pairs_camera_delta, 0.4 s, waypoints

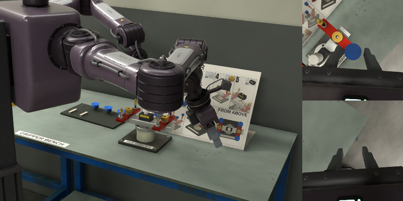R 183 111 1248, 39 83 40, 19 35 -92, 43. L 23 35 1504, 36 85 39, 18 35 -92, 52. Base. Camera 714, 3 -94 -35

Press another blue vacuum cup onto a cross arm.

R: position x=+1 y=+1 z=+0 rotation rx=-0.1 ry=+0.0 rz=+0.0 | L: position x=-4 y=-21 z=-2 rotation rx=+0.0 ry=-1.2 rz=-0.3 grip=+1 | base forward=+0 left=+0 turn_left=+0.0
